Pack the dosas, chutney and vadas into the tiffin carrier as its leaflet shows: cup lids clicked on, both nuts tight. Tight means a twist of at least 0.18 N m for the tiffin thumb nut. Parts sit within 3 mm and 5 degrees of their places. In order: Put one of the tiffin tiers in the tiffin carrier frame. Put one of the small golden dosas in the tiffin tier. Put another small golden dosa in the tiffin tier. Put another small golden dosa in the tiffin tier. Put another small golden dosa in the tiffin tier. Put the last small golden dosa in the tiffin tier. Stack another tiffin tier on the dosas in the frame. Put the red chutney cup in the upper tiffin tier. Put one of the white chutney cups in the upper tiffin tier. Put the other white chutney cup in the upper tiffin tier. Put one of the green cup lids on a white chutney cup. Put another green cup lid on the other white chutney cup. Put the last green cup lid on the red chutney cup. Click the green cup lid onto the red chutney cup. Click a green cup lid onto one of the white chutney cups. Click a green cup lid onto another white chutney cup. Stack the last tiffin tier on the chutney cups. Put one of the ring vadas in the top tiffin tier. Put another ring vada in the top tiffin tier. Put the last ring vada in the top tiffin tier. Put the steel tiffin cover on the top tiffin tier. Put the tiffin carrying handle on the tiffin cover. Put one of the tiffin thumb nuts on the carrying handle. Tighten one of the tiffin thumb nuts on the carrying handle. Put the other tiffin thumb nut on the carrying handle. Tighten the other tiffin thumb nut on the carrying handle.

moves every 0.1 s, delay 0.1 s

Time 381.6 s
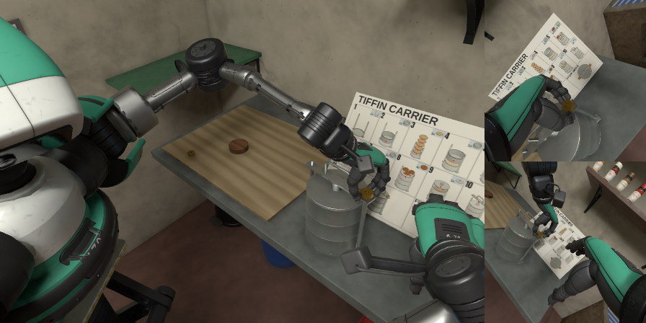C537 R556605331514592536534461586096t515488623i521606624m504606625r487607622l472604602e468600275 L553624382503600501412503452027t516474624i524431625m506433624r490459557l478459551e474569439

L501498499501440500500t499499500i500502500m501499501r500501509l501502508
L501498499501441500500t499496500i500504500m501503501e520506439
L500500499501443500500i500504500m500505500r500500505
L499499498501460500500t500501500i500505500m500505500
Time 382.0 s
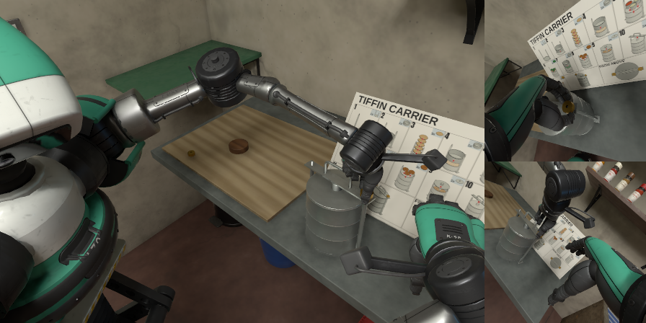C537 R556606331514592536534461586096t515488623i521606624m504606625r487607622l472604602e468600276 L553624382501600503476503403025t514473624i524433625m507434625r490460565l479461559e483568416

L499500499501482500500t501497500i499500500m500501500
Lt502487497i499505499m500505498r500500498l500500499
Lt503476492i498510496m499510495r500500497l500500497
L499499500500501500500t502479493i499509497m499509496r500500497
